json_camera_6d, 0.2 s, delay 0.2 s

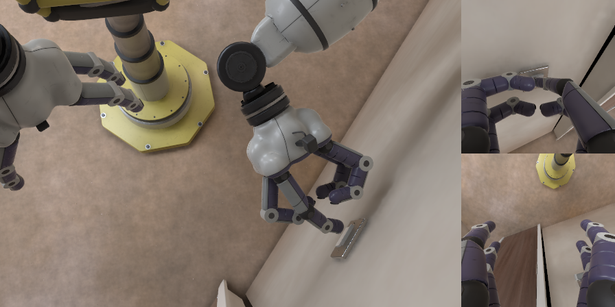R -277 -43 703, -2 23 97, 81 -56 15, 202, tips 29 -117 235, 29 116 235, -29 116 235, -29 -116 235. L 196 130 785, 52 84 16, -83 55 -15, 0, tips 0 0 234, 29 -18 173, -29 -18 173, -29 18 173. Camera 2010, 2 -23 -97
{"right": {"position": [-0.277, -0.043, 0.703], "rotation": [-0.584, -0.792, 0.177, 0.812, -0.564, 0.151], "gripper": 0.202, "thumb": [0.029, -0.117, 0.235], "index": [0.029, 0.116, 0.235], "middle": [-0.029, 0.116, 0.235], "ring": [-0.029, -0.116, 0.235]}, "left": {"position": [0.196, 0.130, 0.785], "rotation": [0.213, 0.058, -0.975, -0.825, 0.545, -0.147], "gripper": 0.000, "thumb": [0.000, 0.000, 0.234], "index": [0.029, -0.018, 0.173], "middle": [-0.029, -0.018, 0.173], "ring": [-0.029, 0.018, 0.173]}}

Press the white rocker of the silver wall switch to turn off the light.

{"right": {"position": [-0.277, -0.043, 0.703], "rotation": [-0.584, -0.793, 0.176, 0.812, -0.564, 0.151], "gripper": 0.202, "thumb": [0.029, -0.117, 0.235], "index": [0.029, 0.116, 0.235], "middle": [-0.029, 0.116, 0.235], "ring": [-0.029, -0.116, 0.235]}, "left": {"position": [0.204, 0.135, 0.783], "rotation": [0.214, 0.056, -0.975, -0.825, 0.545, -0.149], "gripper": 0.000, "thumb": [0.000, 0.000, 0.234], "index": [0.029, -0.017, 0.173], "middle": [-0.029, -0.018, 0.173], "ring": [-0.029, 0.018, 0.173]}}
